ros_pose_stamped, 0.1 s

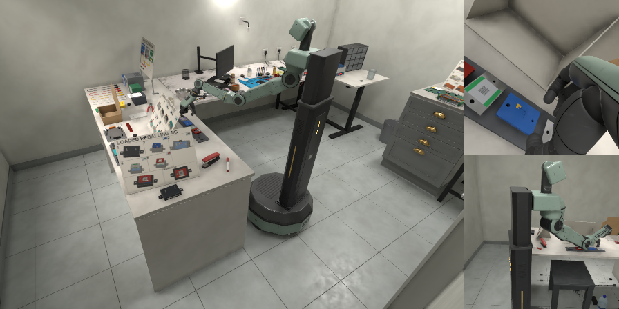R 716 388 67, 0 0 -100, 20 98 0, 34, tips 21 19 135, 21 93 136, 8 52 90, -13 48 80. Base. Camera -808 1462 1019, 56 -59 -58, -70 -71 4
pose: {position: {x: 0.7163, y: 0.3882, z: 0.0666}, orientation: {x: -0.100, y: -0.995, z: 0.001, w: 0.001}}
gripper: {position: 0.0342}
thumb: {thumb_x: 0.0207, thumb_y: 0.0194, thumb_z: 0.1347}
index: {index_x: 0.0206, index_y: 0.0931, index_z: 0.1361}
middle: {middle_x: 0.0078, middle_y: 0.0523, middle_z: 0.0897}
ring: {ring_x: -0.0135, ring_y: 0.0481, ring_z: 0.0800}
base: {forward: 0.0000, left: 0.0000, turn_left: 0.000}

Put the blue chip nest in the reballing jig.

pose: {position: {x: 0.7135, y: 0.3929, z: 0.0594}, orientation: {x: -0.101, y: -0.995, z: 0.000, w: 0.001}}
gripper: {position: 0.0348}
thumb: {thumb_x: 0.0206, thumb_y: 0.0189, thumb_z: 0.1352}
index: {index_x: 0.0205, index_y: 0.0935, index_z: 0.1361}
middle: {middle_x: 0.0078, middle_y: 0.0524, middle_z: 0.0899}
ring: {ring_x: -0.0135, ring_y: 0.0489, ring_z: 0.0795}
base: {forward: 0.0001, left: 0.0000, turn_left: 0.000}
